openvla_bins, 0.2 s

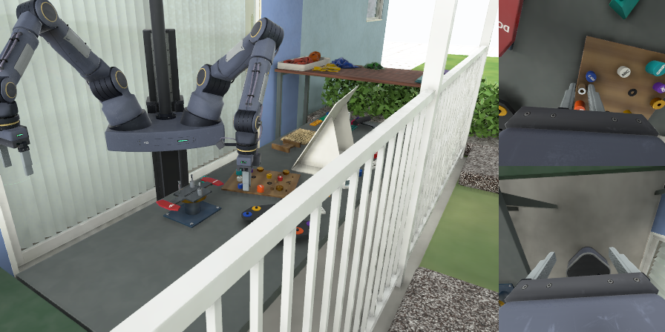R -671 2 1116, 0 92 39, -85 -21 49, 103. L -8 64 1308, 0 92 39, 17 -39 91, 23. Base. Camera 597, 0 -92 -39

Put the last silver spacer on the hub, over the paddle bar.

128 128 128 128 128 128 239 128 129 128 127 127 130 0 128 128 128
